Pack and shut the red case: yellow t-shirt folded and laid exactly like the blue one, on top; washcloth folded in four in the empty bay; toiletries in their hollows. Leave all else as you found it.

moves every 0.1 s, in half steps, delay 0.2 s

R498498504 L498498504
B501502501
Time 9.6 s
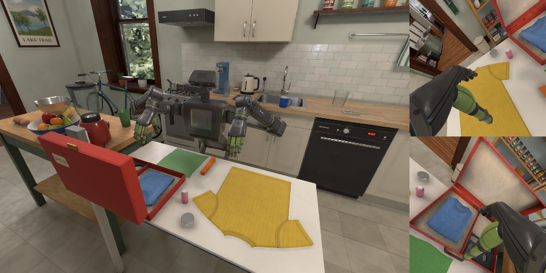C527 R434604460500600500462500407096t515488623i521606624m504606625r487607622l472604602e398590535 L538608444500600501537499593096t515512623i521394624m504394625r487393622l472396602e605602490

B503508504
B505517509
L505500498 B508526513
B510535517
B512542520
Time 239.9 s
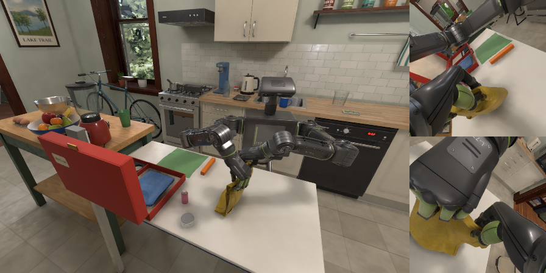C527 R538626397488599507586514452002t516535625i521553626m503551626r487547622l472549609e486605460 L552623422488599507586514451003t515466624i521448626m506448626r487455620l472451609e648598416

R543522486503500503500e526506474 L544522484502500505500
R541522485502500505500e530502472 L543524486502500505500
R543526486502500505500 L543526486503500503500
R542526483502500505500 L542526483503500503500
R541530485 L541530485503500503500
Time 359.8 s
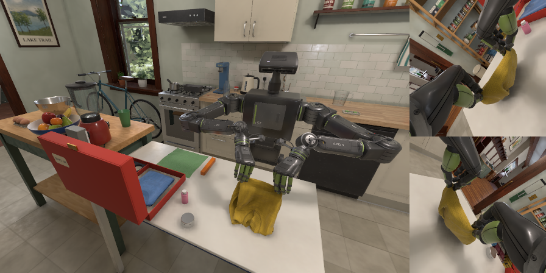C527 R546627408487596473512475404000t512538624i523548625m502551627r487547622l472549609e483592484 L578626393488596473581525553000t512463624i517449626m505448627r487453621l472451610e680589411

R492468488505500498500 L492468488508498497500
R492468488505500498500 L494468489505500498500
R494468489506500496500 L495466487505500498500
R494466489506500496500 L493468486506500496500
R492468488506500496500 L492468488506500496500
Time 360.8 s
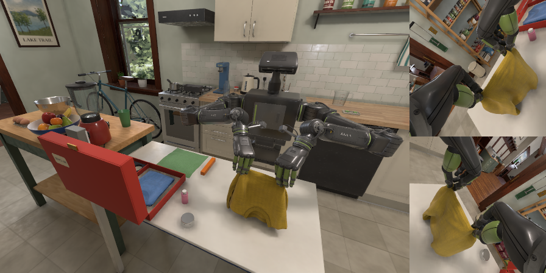C527 R543610400493599486512487401000t512538624i523548625m502551627r487547622l472549609e485581479 L574609386493599486582513555000t512463624i517449626m505448627r487453621l472451610e672579407

R496480494503500499500 L496482494
L498492499
hold
hold
hold
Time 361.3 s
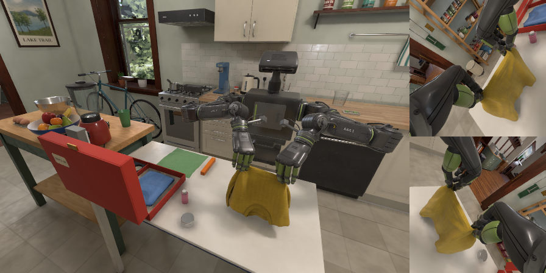C527 R541604398495599490511491401000t512538624i523548625m502551627r487547622l472549609e486577477 L573603383496599491583509556000t512463624i517449626m505448627r487453621l472451610e669575406

hold
hold
hold
hold
hold
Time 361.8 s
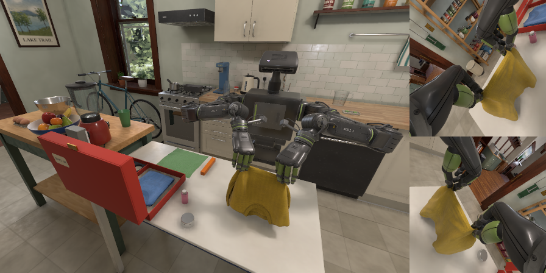C527 R541604398495599490511491401000t512538624i523548625m502551627r487547622l472549609e486577477 L573603383496599490583509556000t512463624i517449626m505448627r487453621l472451610e669575406

hold
hold
hold
hold
hold
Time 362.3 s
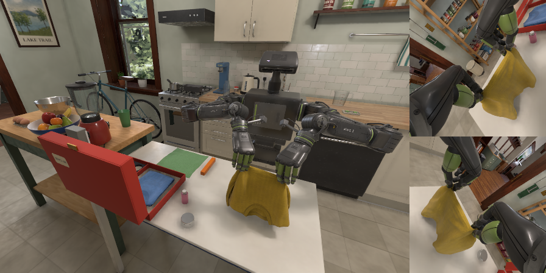C527 R541604398495599490511491401000t512538624i523548625m502551627r487547622l472549609e486577477 L573603383496599490583509556000t512463624i517449626m505448627r487453621l472451610e669575406

hold
R498496499 L499496497
R491494481497500501500 L492494479495500502500
R483492460492500503500 L483492460491500505500
R479492447489500504500 L478492451489500504500
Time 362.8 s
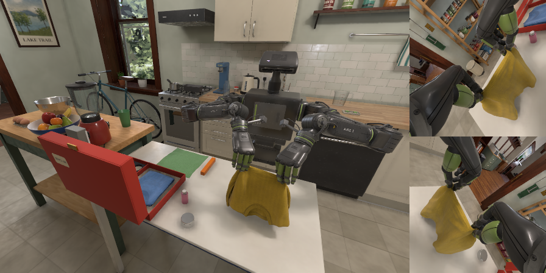C527 R541604397495599490511491401000t512538624i523548625m502551627r487547622l472549609e486577477 L573603383496599491582509556000t512463624i517449626m505448627r487453621l472451610e669575406

R479492447489500506500 L477492448489500504500
R479490449489500506500 L479492449489500504500
R479490449489500504500t506528488i497486494m503489494 L480490450489500506500t506474489i502516493m500511494
R479490449489500504500t505524491i497488495m502490495 L479490449489500506500t506475490i502516494
R479490449488500503500e514498482 L479490449489500506500t505476491i500514494m500510495
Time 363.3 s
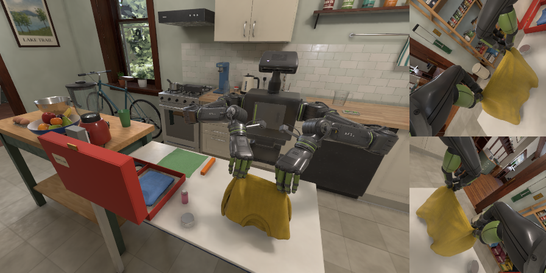C527 R536603384491598482512483402000t512538624i523548625m502551627r487547622l472549609e489577474 L567602369492598482582516555000t512463624i517449626m505448627r487453621l472451610e664576405

R479490449487500505500t506528488i499485493m500488494e516498483 L479492449489500504500t505475489m501511494
R478492451489500506500t506532485i496483492m503487493e517500481 L479492449489500504500t504477491i494509496m501510495
R479496454489500506500t507536481i496481490e519502482 L480496452489500506500t505475489i494511495m502511494
R481498454487500505500t508535483 L482500457487500505500t505477491i495510495m501511495
R480500456487500505500t508536482i497480490 L481504459487500505500i498512495
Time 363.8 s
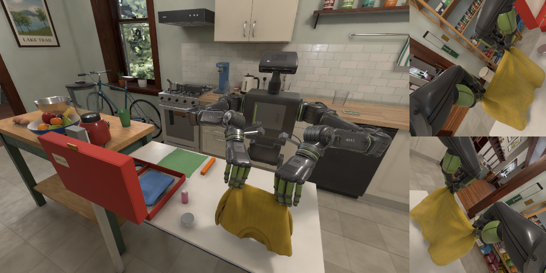C527 R530601369487595473513475404000t512539624i521549625m501550627r487547622l472549609e494577469 L561600354488596473581525553000t513461624i524453625m503449627r487453621l472451610e657577404

R480502456487502505500t508539478i497477488m504485491 L482502457486498507500m501512494
R480504456487502505500t508538479m504485492 L480502456486500507500
R482504457487500505500t508539478 L480502456487500505500t508477491e470506500
R480502456487500505500t509542475i496475486m502483490 L480504456489500506500e467504501
R480502456487500505500t508538478i497477488m502484491 L482502457489500506500e463504499
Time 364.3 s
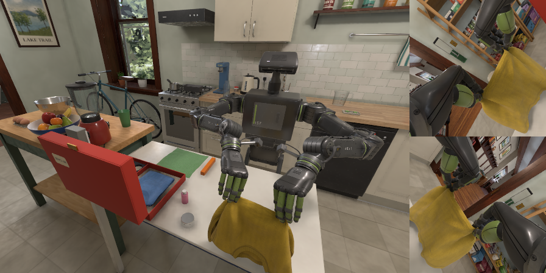C527 R525602357483592464514466407000t512540624i521550625m503551627r487547622l472549609e499579465 L556601342483592463580534550000t510462624i519452625m503448628r487453621l472451610e651580403

R480502456487500505500t507535482i497479490m501485492 L482504457487500505500
R482508462489500506500t508539478i496477488m502484491 L483508460487500505500
R489514475489500504500t509542475i496474486m502483490 L489514475489500506500
R495534491492500503500t509544472i496474485m501482489 L494532493492500503500
R498540499492500503500t508542475i496475486m501483490 L498540499495500502500
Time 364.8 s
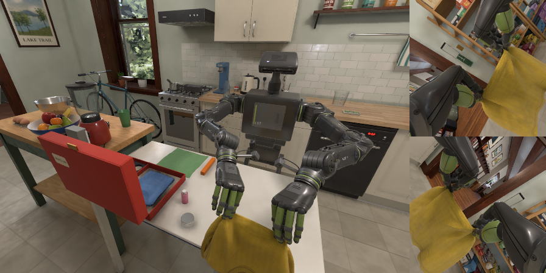C527 R519603342478586453516456412000t513540624i522549625m505552628r487547622l472549609e506581460 L550602328478586453578544545000t510462624i519452625m504448628r487453621l472451610e642582403

R498540499492500503500t507535482i497479490m502485492 L497542501494500504500
R498540499495502502500t506528487i497483492m502488493 L499542502494500504500
R500540500495502502500t505523491i498486494m501489495 L499540502495500502500
R502542505495500502500e503524503 L502540505495500502500
R504546511m500489494 L504546511
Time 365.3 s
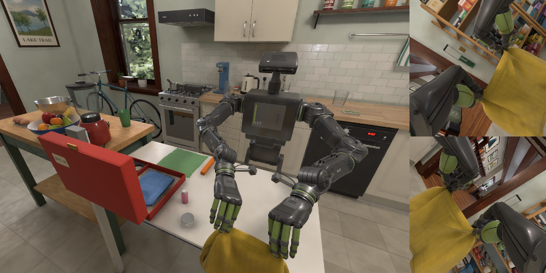C527 R518614340476582448517451415000t512540624i522550625m503551628r487547622l472549609e508588460 L549613326476582448576549542000t510462624i519452625m504448628r487453621l472451610e642589404

R503546514497500501500 L505546513497500501500
R503546514 L503546514
R503546512497500501500 L503546514497500501500
R503546512 L503546512e500530509
R505546513497500501500 L505548513497500501500e500530509
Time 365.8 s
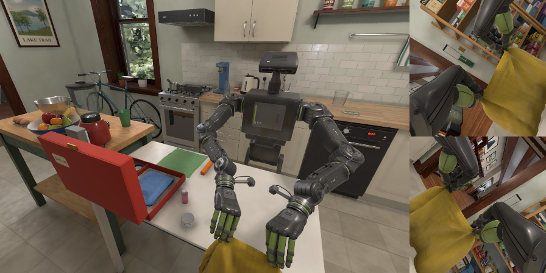C527 R518627341475580446518449416000t513539625i525549625m502551627r487547622l472549609e507597462 L550626327475580446576551541000t510462624i519452625m504448628r487453621l472451610e643598406

R503544512 L505542513
R503526508 L502526510
hold
hold
hold
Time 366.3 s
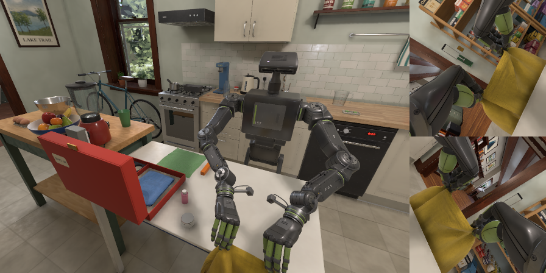C527 R519638344474579444518448417000t513539625i525549625m502551627r487547622l472549609e508605465 L551637329474579444575552540000t510462624i519452625m504448628r487453621l472451610e644606409

hold
hold
R498496504
hold
hold
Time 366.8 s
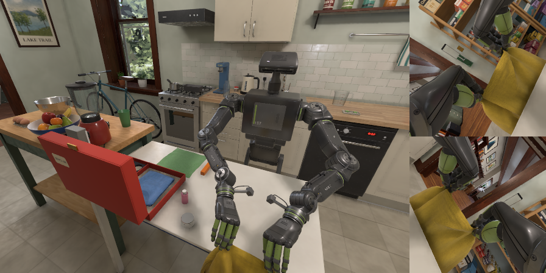C527 R519638344474579444518447417000t513539625i525549625m502551627r487547622l472549609e509605465 L551637329474579444575553540000t510462624i519452625m504448628r487453621l472451610e644606409

hold
hold
hold
R505506513 L505506513
R509516524497500501500 L510516522497500501500
R510520526 L512520527
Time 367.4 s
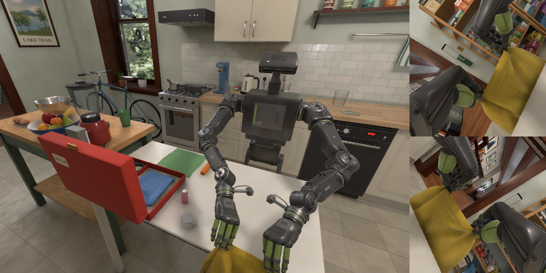C527 R519638344474579444518447417000t513539625i525549625m502551627r487547622l472549609e508605465 L551637329474579444575553540000t510462624i519452625m504448628r487453621l472451610e644606409

R510518526497500501500 L512520527
R510518526 L510520526497500501500
R510520526 L510520526
R510520526497500501500 L511518525
R510520526e497520516 L511518525497500501500
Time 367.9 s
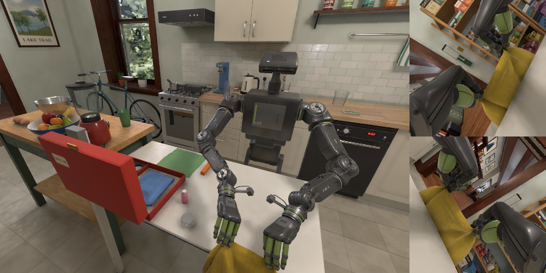C527 R522643350474578443519446418000t513539625i525549625m502551627r487547622l472549609e506613470 L553643335474578443575554539000t510462624i519452625m504448628r487453621l472451610e649614412

R508520526 L511520525
R511518525 L512520527
R512514527 L511514529
R513506530 L513508530
R512506532 L515504531
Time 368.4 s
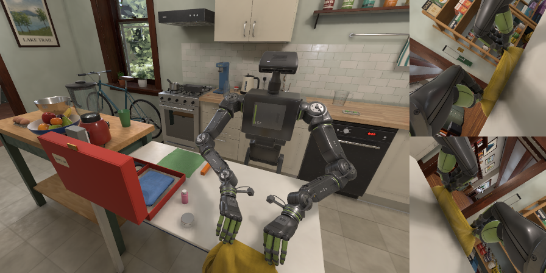C527 R525650356473577442519445418000t513539625i525549625m502551627r487547622l472549609e505619475 L556649341473577442575555538000t510462624i519452625m504448628r487453621l472451610e653621417

R514504532 L515504531503498499500
R512504532503500499500 L512504532
R513504530 L513504530503500499500
R515506531503500499500 L515506531
R515506531 L515504531e521504507
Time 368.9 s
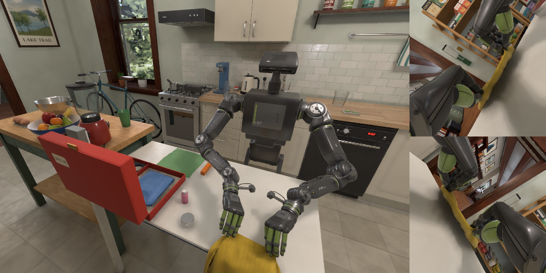C527 R528651363473577442519445418000t513539625i525549625m502551627r487547622l472549609e503623481 L559651348474578443574554539000t510462624i519452625m504448628r487453621l472451610e659626421

R514506532503500499500 L513504530501500498500
R512504532e490504513 L515506531
R513502534503500499500 L515504535503500499500
R516502538503500499500 L516500538504500500500
R518502538503500499500 L516498538
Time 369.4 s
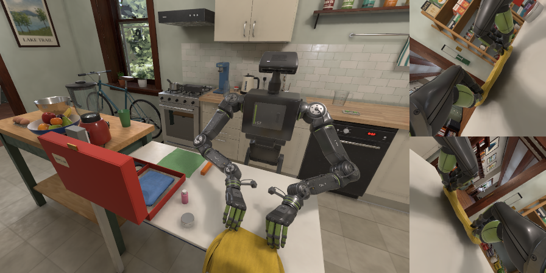C527 R532654372474579444518447417000t513539625i525549625m502551627r487547622l472549609e501626485 L564653357474579444575553540000t510462624i519452625m504448628r487453621l472451610e665628424

R518500538503500499500 L518500538503500497500
R518500538505500498500 L518500538503500497500
R516500538 L516500538503500497500
R515500540503500497500 L518500538503500497500
R517500540503500497500e491502516 L518498538
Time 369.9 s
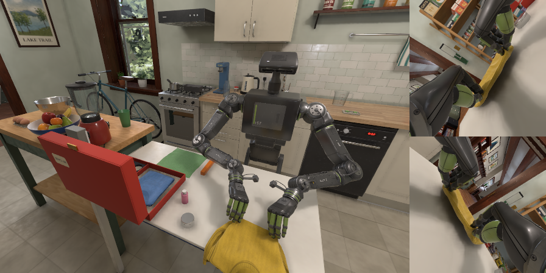C527 R537654382475581446518449416000t513539625i525549625m502551627r487547622l472549609e499628490 L568654367475581446576551541000t510462624i519452625m504448628r487453621l472451610e671629427

R518498538504498500500 L518498538503500499500
R516500538504500500500 L516500538505500498500
R518502538503500497500 L516500538
R518500538503500497500 L518500538503500499500
R518500538 L518500538503500499500
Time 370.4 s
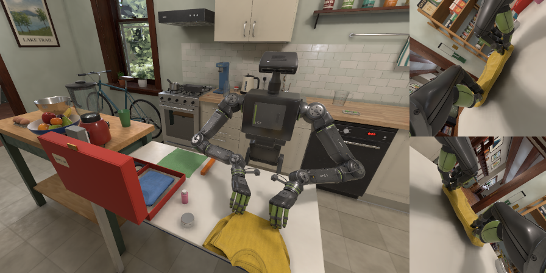C527 R541655392476583449517452414000t513539625i525549625m502551627r487547622l472549609e497630495 L573654377477583449576548543000t510462624i519452625m504448628r487453621l472451610e677630431

R517502540504500500500 L518500538503500497500e520494509
R516500538 L516500538503500497500e521494507
R516500538503500499500 L516500538503500497500
R516500538503500497500 L518500538504500500500
R518500538503500497500 L518500538503500499500
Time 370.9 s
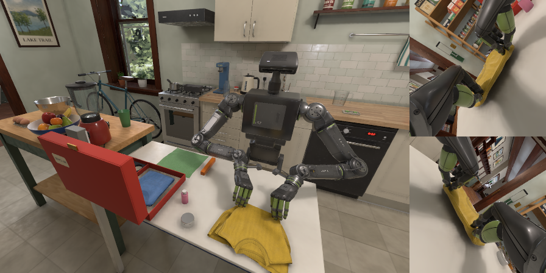C527 R546655402477585452516454413000t513539625i525549625m502551627r487547622l472549609e497632500 L578655388478585451577546544000t510462624i519452625m504448628r487453621l472451610e683629434

R518500538504500500500e497504512 L516500538503500497500
R516500538504500500500e498502510 L516500538
R511504529e500504511 L513504530503500499500
R509508524503500499500 L510506522503500499500
R507508518503500497500 L507506518503500497500
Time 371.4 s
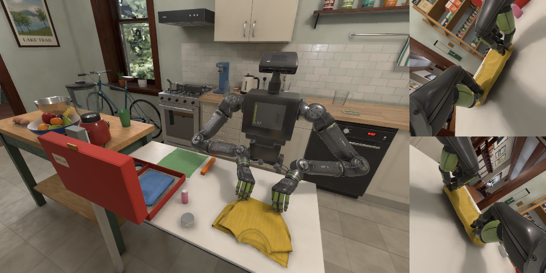C527 R551656412479586455516457411000t513539625i525549625m502551627r487547622l472549609e497634503 L582655398479586454578543546000t510462624i519452625m504448628r487453621l472451610e688629438

R507506518 L507508518503500497500
R507506518503500499500 L507508518503500499500
R507506518503500499500 L507506518503500499500
R506504511 L505502513
L502500505
